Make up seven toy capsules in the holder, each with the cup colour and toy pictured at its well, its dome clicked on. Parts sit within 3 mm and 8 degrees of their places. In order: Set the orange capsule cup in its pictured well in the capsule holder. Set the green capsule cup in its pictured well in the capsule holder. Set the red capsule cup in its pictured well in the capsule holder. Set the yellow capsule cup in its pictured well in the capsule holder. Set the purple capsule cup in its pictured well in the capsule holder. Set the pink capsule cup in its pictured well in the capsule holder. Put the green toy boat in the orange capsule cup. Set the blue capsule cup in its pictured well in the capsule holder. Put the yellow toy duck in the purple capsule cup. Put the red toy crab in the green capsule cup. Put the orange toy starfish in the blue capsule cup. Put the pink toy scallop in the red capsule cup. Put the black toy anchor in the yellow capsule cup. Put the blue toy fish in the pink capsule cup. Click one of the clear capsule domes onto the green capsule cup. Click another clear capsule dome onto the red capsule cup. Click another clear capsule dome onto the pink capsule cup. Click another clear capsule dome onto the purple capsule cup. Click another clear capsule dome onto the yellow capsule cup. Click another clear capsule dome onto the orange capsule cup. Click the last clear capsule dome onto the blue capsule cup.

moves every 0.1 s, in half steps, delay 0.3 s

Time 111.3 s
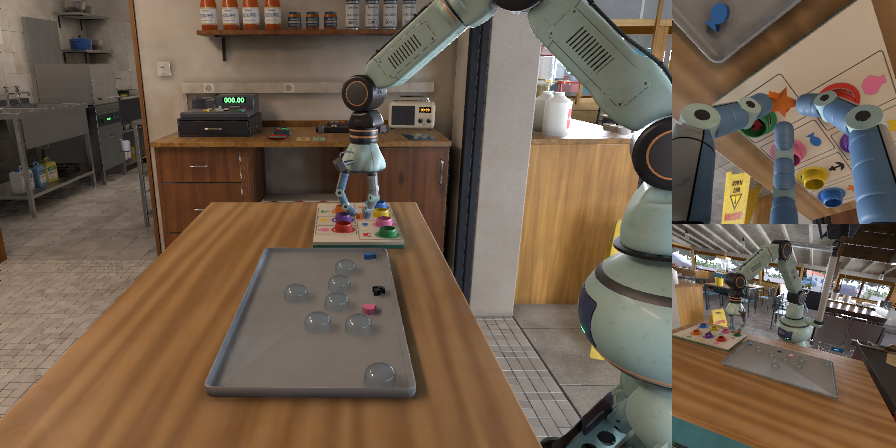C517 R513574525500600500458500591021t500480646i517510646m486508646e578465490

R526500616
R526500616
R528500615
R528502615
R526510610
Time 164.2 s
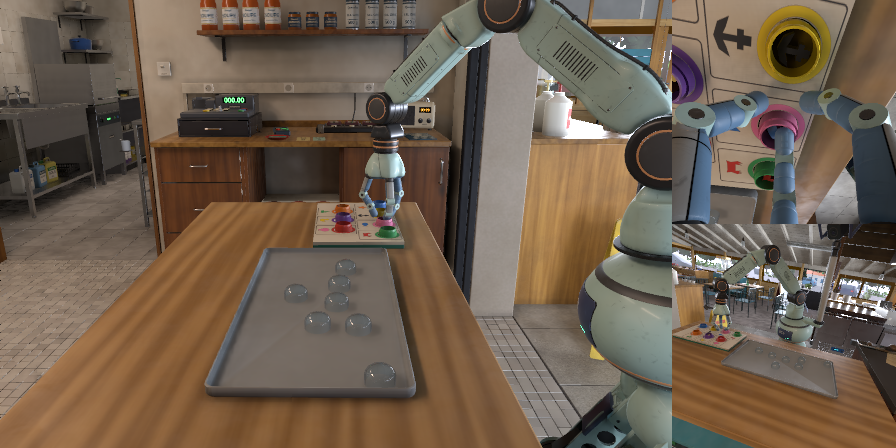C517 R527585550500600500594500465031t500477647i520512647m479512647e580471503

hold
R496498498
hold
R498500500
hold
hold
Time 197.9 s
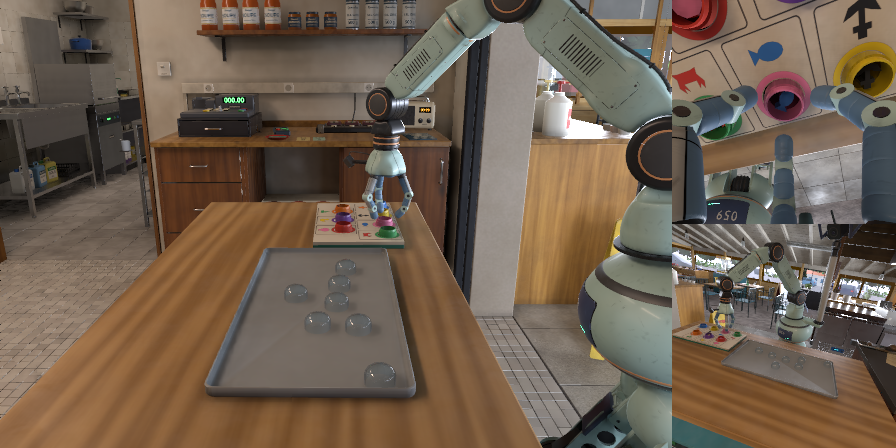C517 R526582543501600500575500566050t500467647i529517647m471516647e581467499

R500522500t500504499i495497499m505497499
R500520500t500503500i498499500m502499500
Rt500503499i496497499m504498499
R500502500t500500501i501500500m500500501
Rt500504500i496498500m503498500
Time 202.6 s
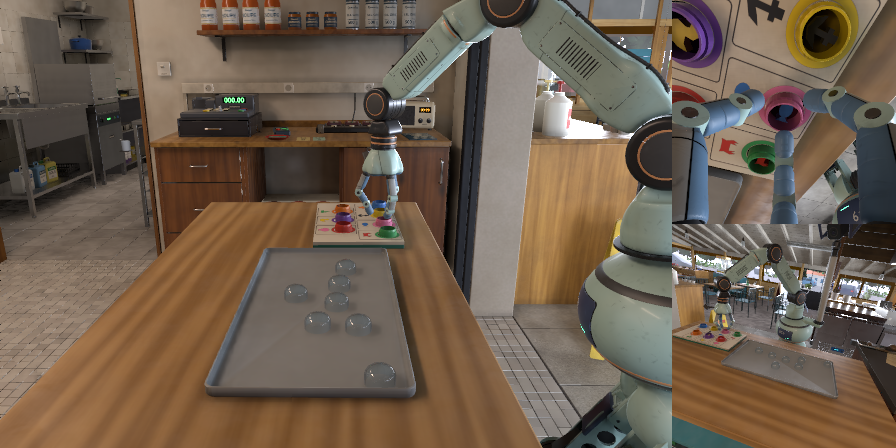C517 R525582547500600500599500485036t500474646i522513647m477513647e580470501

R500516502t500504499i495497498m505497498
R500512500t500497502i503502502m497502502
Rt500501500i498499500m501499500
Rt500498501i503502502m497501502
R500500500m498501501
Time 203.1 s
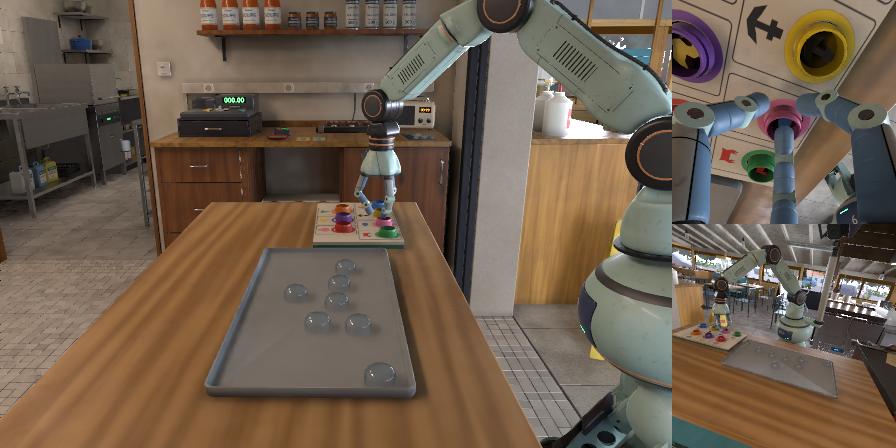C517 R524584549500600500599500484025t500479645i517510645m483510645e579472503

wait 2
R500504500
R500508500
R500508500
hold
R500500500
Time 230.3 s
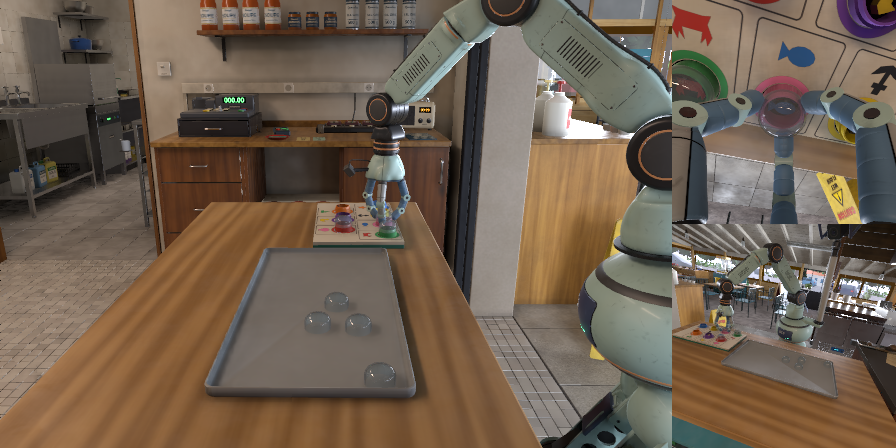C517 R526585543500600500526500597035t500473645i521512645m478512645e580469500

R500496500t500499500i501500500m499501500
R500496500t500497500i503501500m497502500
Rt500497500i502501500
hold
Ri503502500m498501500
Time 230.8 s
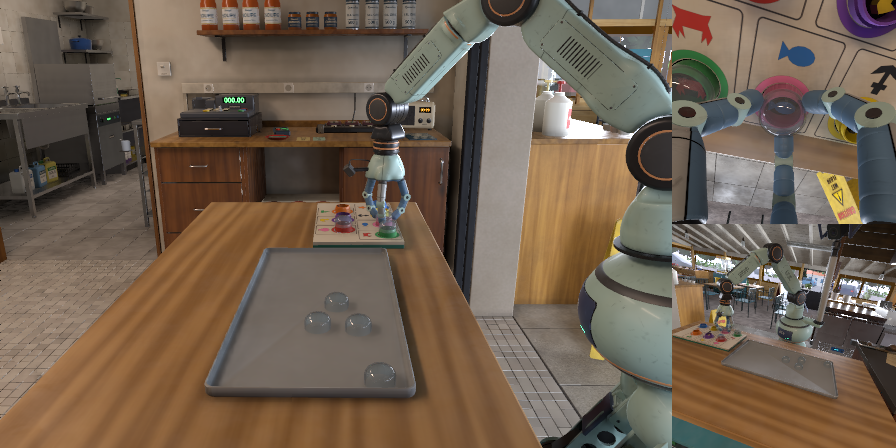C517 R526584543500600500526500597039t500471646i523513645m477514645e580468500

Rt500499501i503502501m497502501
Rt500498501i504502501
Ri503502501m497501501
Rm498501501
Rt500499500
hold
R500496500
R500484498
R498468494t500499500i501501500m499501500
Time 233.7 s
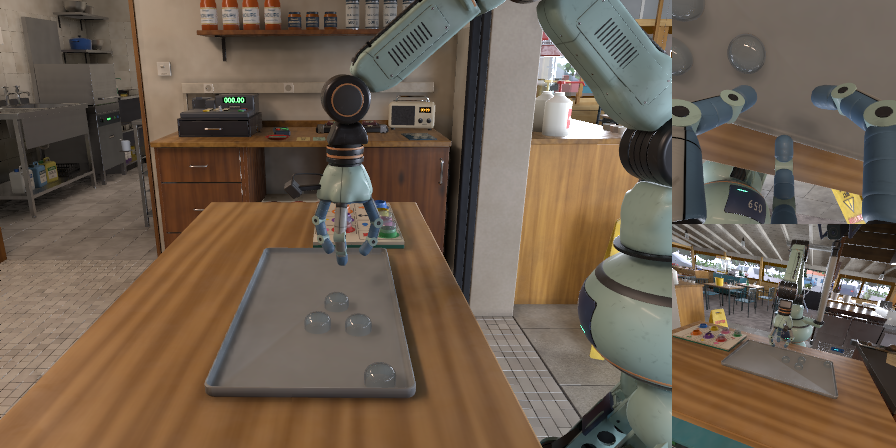C517 R500574450501600501517499599052t500466647i529517646m470517647e573461459

R498522498
R500510500
hold
hold
R500500502
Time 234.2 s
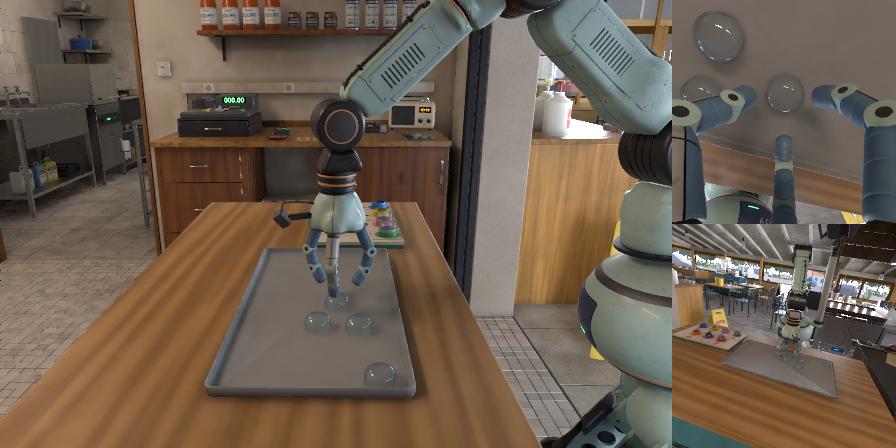C517 R498582440500600500516500599052t500466647i529517646m470517647e567467453

hold
hold
hold
R500520500
R500538500m501499500
R500540500t500504499i496497499m505497498
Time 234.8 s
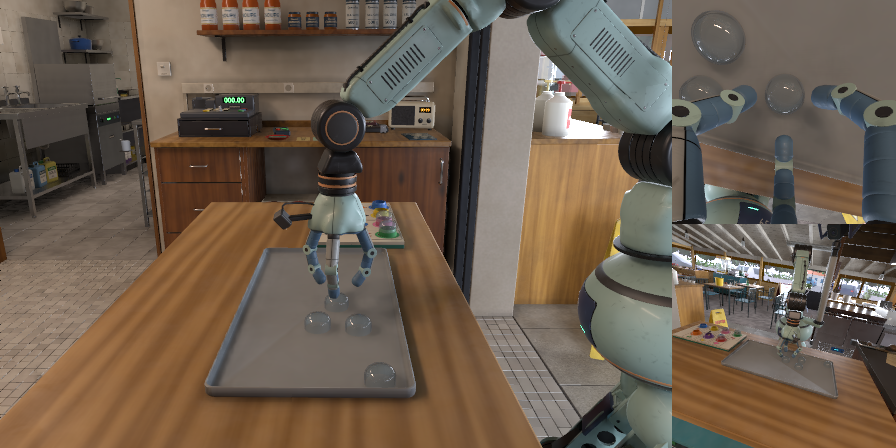C517 R498582440500600500516500599052t500466647i529517646m470517647e567467453

R500530500t500502500i498499500m502499500
R502516500t500503499i496498499m504498499
Rt500499501i501501501m499501501
Rt500503499i497498499m504498499
Rt500504501i497498501m503498501
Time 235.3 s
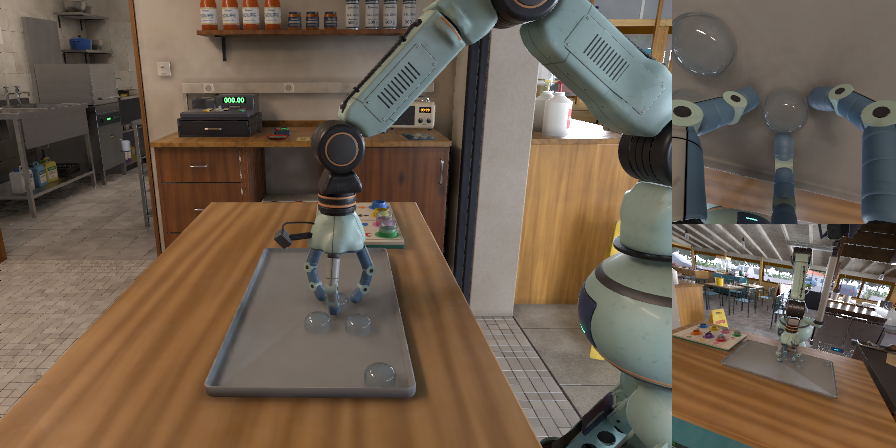C517 R498590440500600500516500599046t500469646i527516646m473516646e563471453

hold
Rt500504501i497498501m503498501
Rt500505500i496498500m504497500
Rt500502499i499499499m502499499
Rt500504498i494497498m506497498
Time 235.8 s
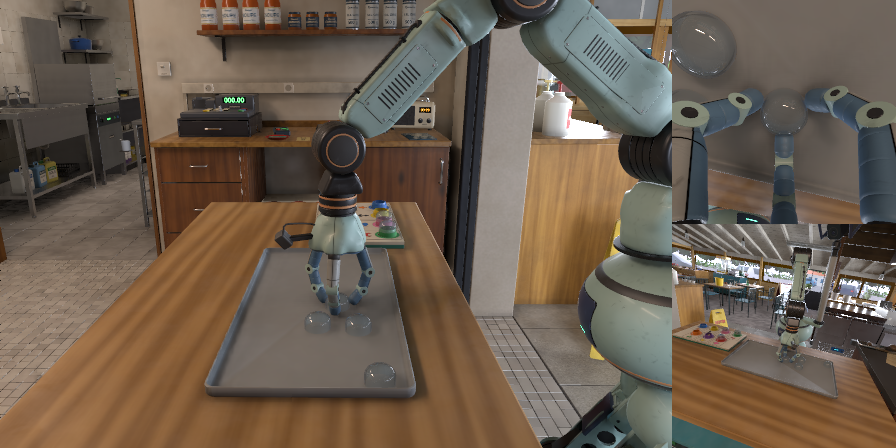C517 R498590440500600500516500599038t500473647i524514647m477514647e564471453

Rt500505498i493495497m507496497
Rt500506498m507496497
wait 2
R500482500
R502462502i493496497
R502434514
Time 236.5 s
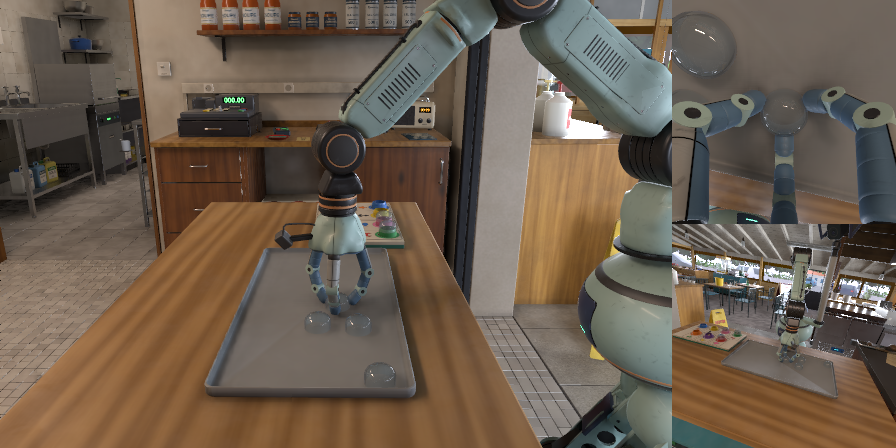C517 R498590440500600500516500599035t500474646i523513646m478513646e564471453

R503420532
R501434568
R502462602
R502486620
R504496624
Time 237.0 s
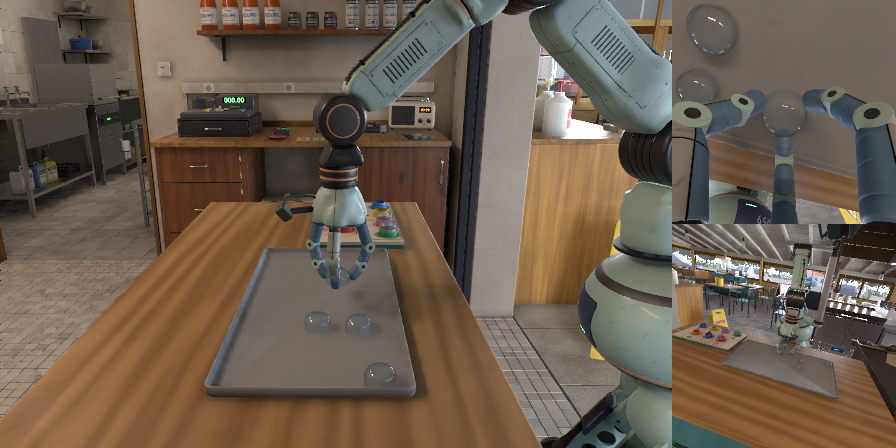C517 R498576445499600500516500599035t500474646i522513646m478513646e571463457

R504500624502498498500
R504500624
R504500626502500500500
R504500624
R504500626
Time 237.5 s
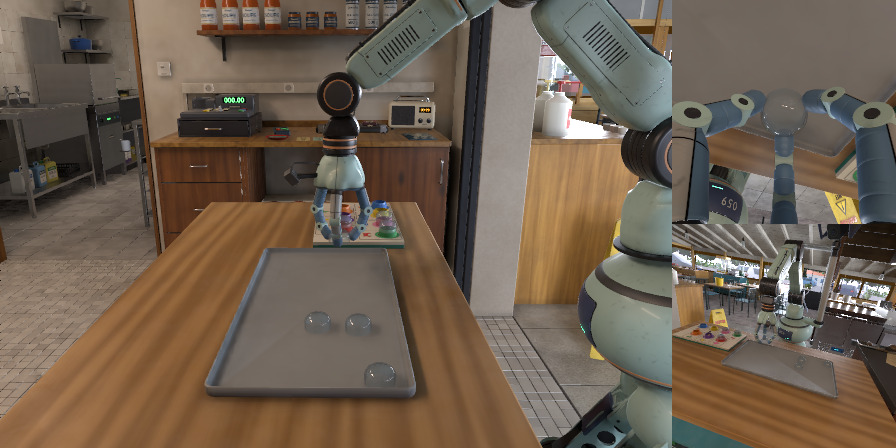C517 R499573478501600500515500599035t500474646i522513646m478513646e572463471

R504500624
R504500624
R502500624
R502500624
R504500624
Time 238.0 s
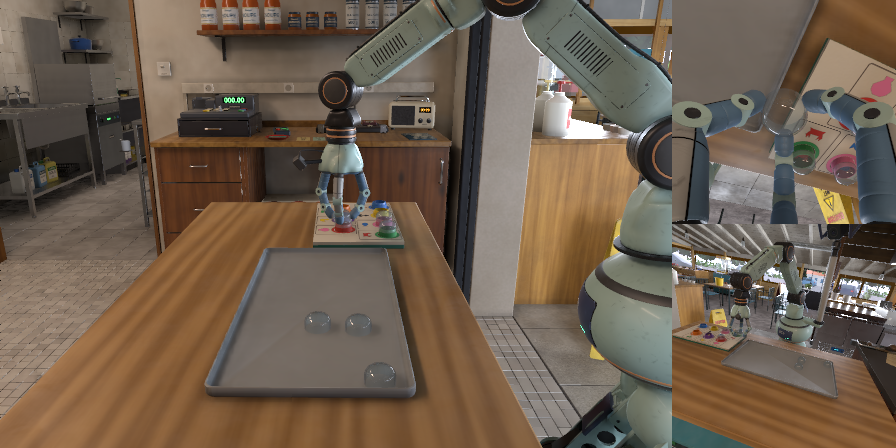C517 R500572512501600499515500599035t500474646i522513646m478513646e571469486

R504508620
R504518606
R503526574
R501528540
R498520512
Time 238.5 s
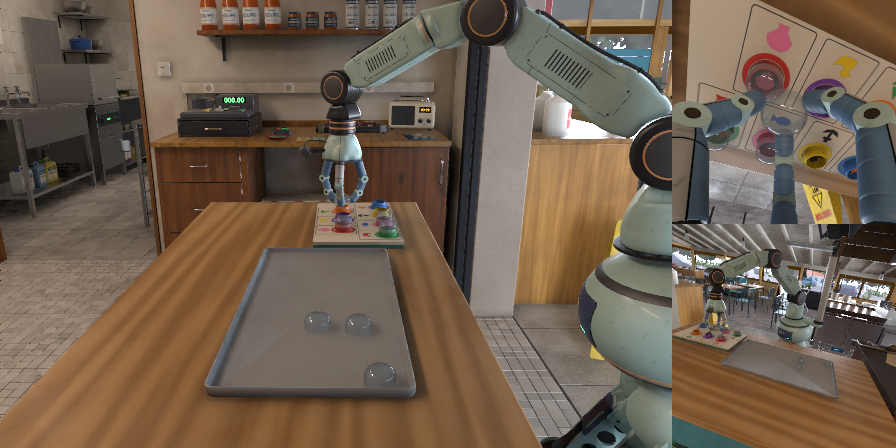C517 R501574545501600499515501599035t500474646i522513646m478513646e569482502

R500510502
hold
hold
hold
R500514500
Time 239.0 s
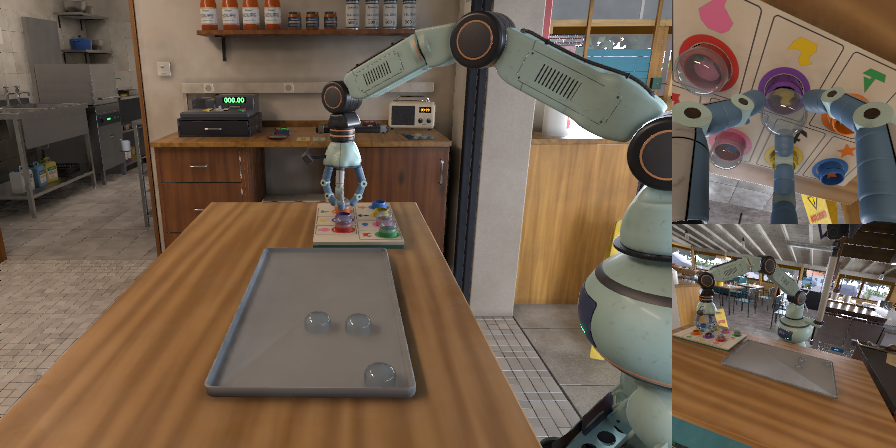C517 R501579553501600500515500599035t500474646i522513646m478513646e568487505

R502526500
R502524500
R500512500
R500506500
R500504500i493497498m506495498
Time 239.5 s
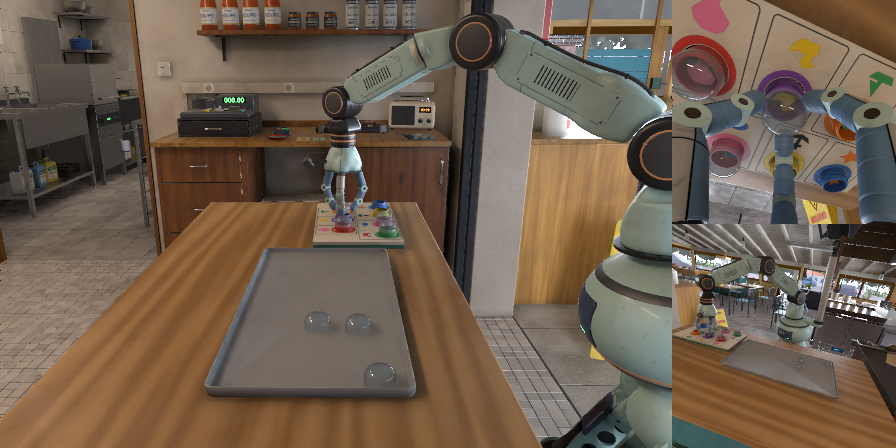C517 R502582553501600500515500599035t500474646i522513646m478513646e567488506

R500504500
hold
hold
hold
R500506500t500509497i490493496m512494496
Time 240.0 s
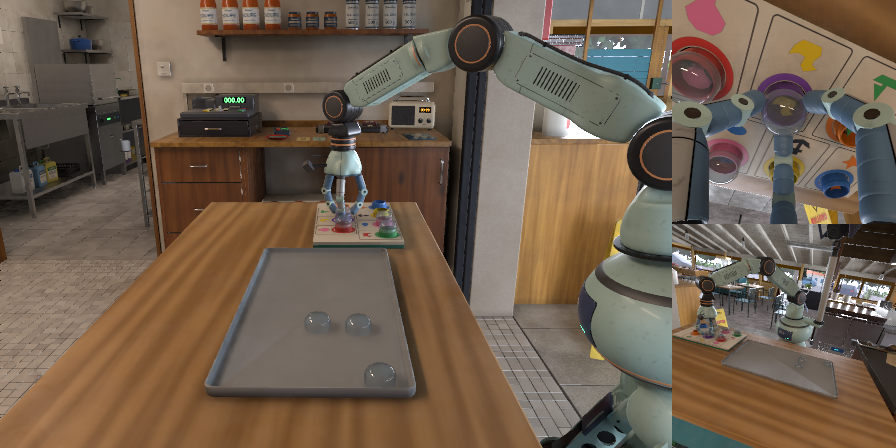C517 R502584553501600500515500599035t500474646i522514646m477512646e567488506

R500512502t500513495i485490493m517491493
R500514502t500514495
R500514500
R500514500m516491492
Rt500510496i489493495m513493495
R500504500t500503499i496497499m504498499
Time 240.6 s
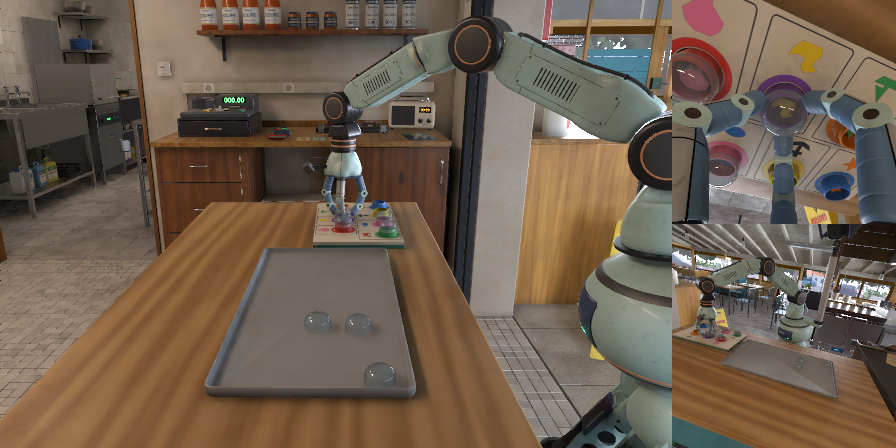C517 R502585553500600500515500599034t500475646i522513646m478512646e567489506

R500496500t500499500i501500500m499501500
R500496500t500497500i503501500m497501500
Rt500495500i504502500m495503500
Rt500493500i506503500m494503500
Rt500495500i504502500m496503500
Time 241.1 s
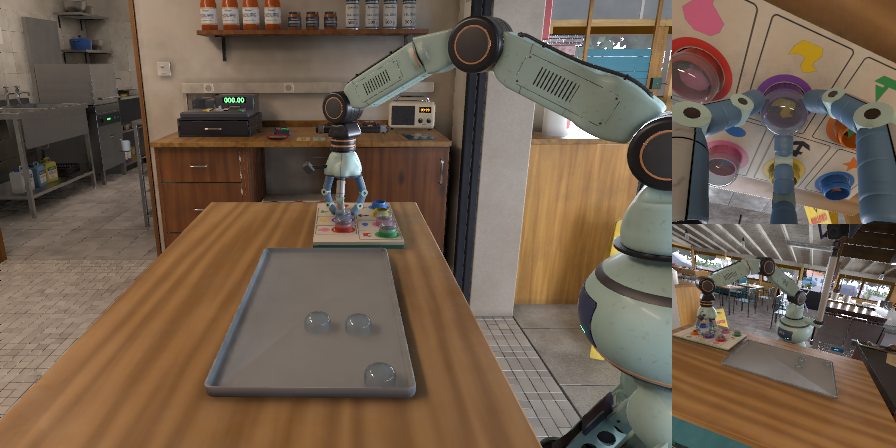C517 R502584553501600500515500599038t500473647i523514646m476513646e567489506

hold
hold
hold
R500482500
R500464492t500499500i501501500m499500500
R497450462
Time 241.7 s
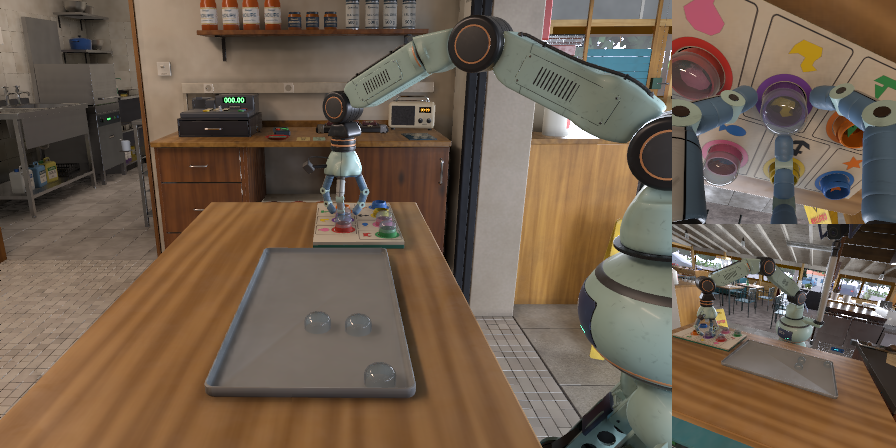C517 R502584553501600500515500599050t500467646i528516646m471517646e567488506

R493448428
R490462400500498500500
R490484382
R490498374500498500500
R490502376498496500500
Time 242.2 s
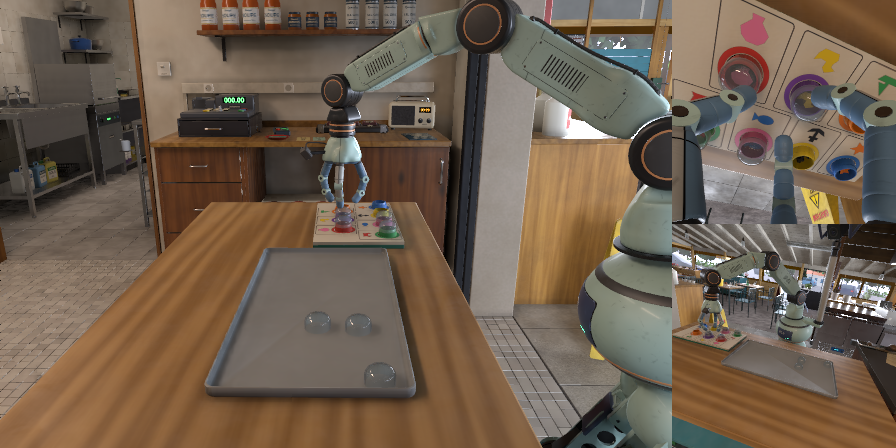C517 R500573539500600500515500599052t500466646i529517646m471517646e570477497

R490500374
R490500376498498498500
R488500376500496498500
R488502374
R488500378498498500500
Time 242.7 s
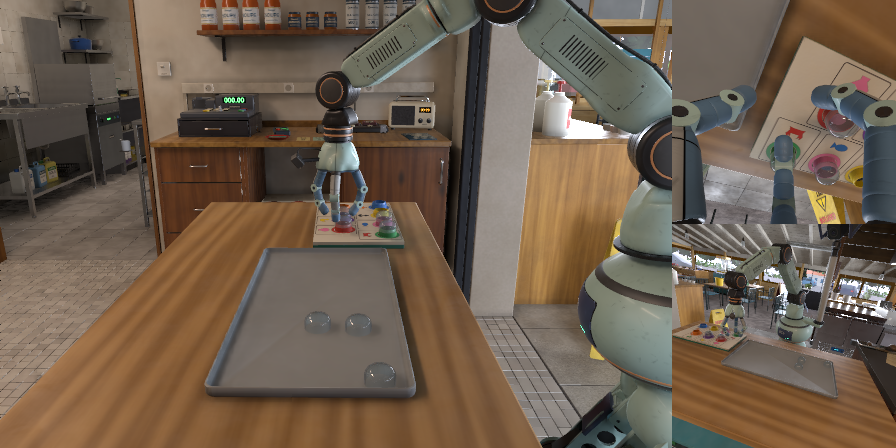C517 R498573508500600500512500599052t500466646i529517646m471517646e570469484

R490500378498496500500
R490500374
R490500374498498500500
R490500376498496500500
R490502376
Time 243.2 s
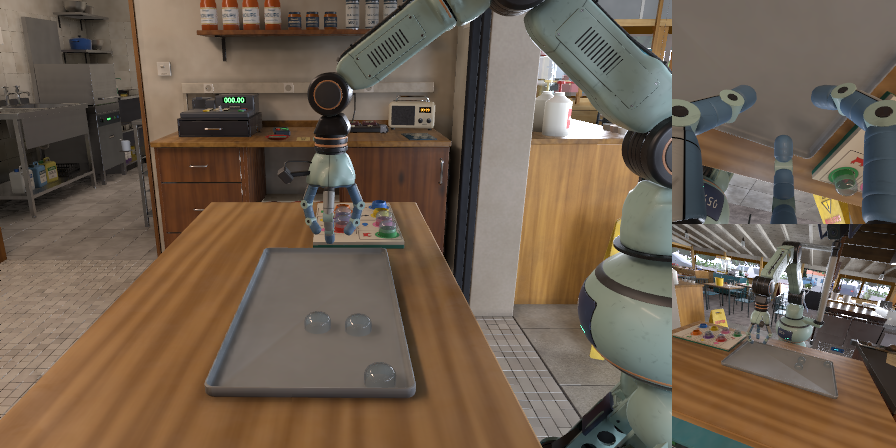C517 R495573471501600501509499600052t500466646i529517646m471517646e569465466

R488502374498498500500
R488506376498496500500
R490518386
R492534400
R495540438
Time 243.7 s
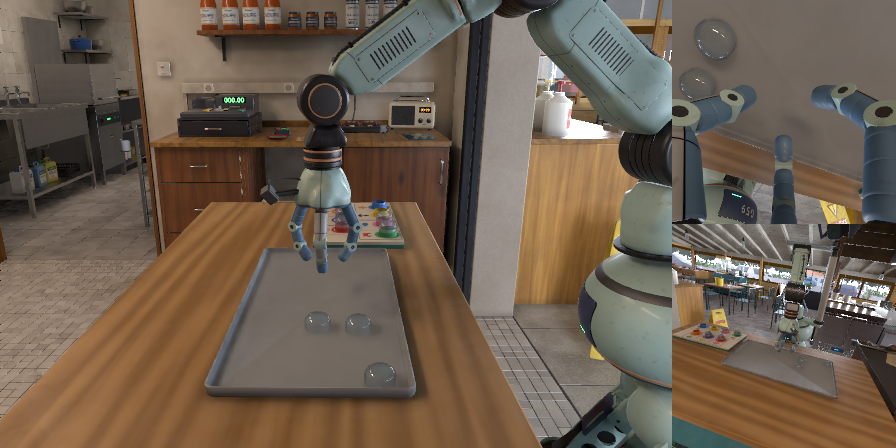C517 R492573437501600501506499600052t500466646i529517646m471517646e566468452

R497538474498498502500
R498524496
R500512500
R500504500500500500500
hold
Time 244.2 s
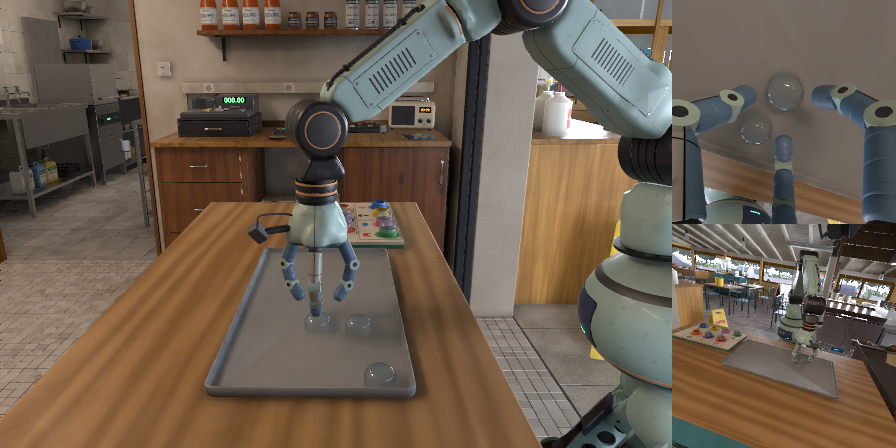C517 R491582422500600500505500600052t500466646i529517646m470517646e563474445

hold
R500518502
R500538502
R500540502t500504499i496497499m505498499
R500530500t500503500i498499500m502499500
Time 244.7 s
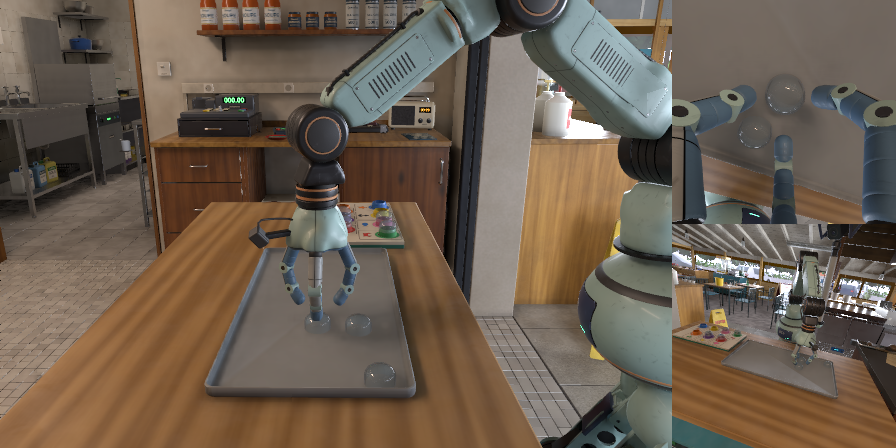C517 R491584423500600500505500600052t500466646i529517646m470517646e561475444

R500516500t500503499i496498499m504498499
Rt500499501i501501501m499500501
Rt500502499i497498499m504498499
Rt500504500i495497499m506497499
Rt500505499i494496498m507496498
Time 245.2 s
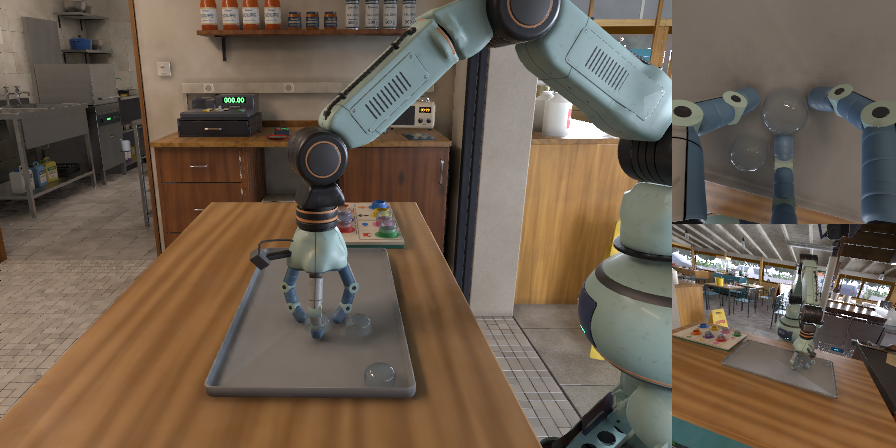C517 R491590423500600500505500600045t500469646i526515646m474515646e559478444

Rt500504499i495497499
Rt500504499i495497499m505497499
Rm504498499
hold
hold
R500484500
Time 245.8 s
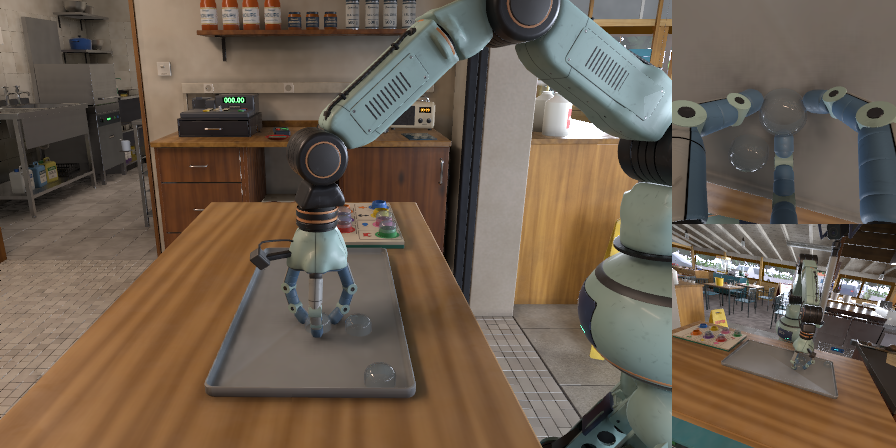C517 R491591423500600500505500600036t500472646i523513645m478513645e559478444

R502466502
R504440510
R507422526
R515430558
R524456590
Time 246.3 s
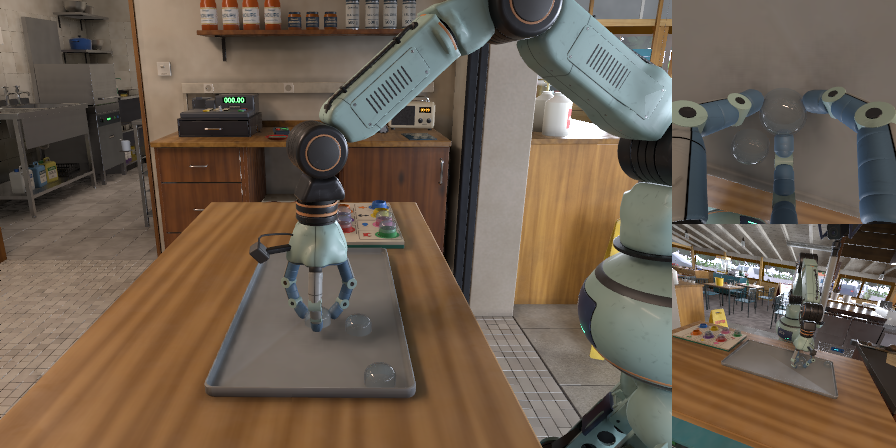C517 R491587423500600500505500600036t500473646i522513645m478513645e561476444

R528480607
R528494613
R528500615
R528500615
R530498613
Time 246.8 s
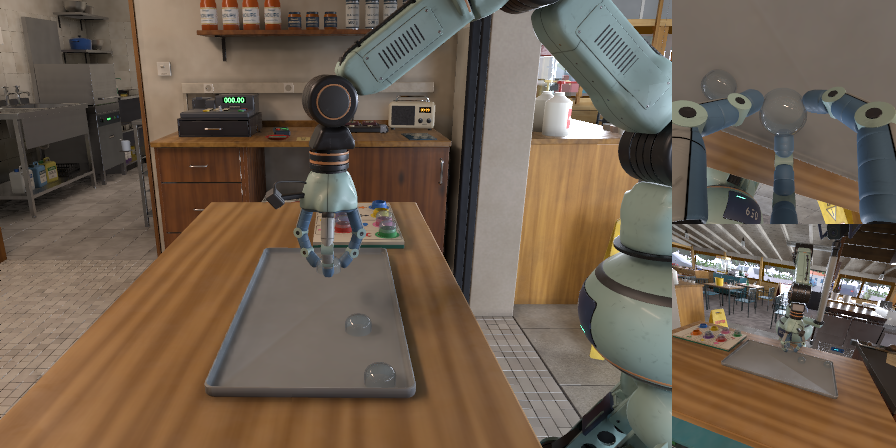C517 R496573444500600500505500600036t500473646i522513645m478513645e570464457

R530498615
R528500613
R530500615
R530500615
R530500613
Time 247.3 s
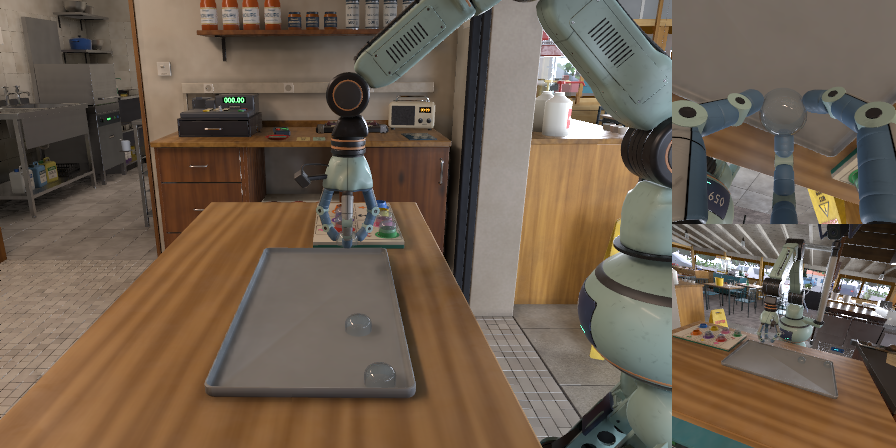C517 R504572475500600499505501600036t500473646i522513645m478513645e576460470

R528500613
R528500615
R530500615
R530500615
R528498613504500500500
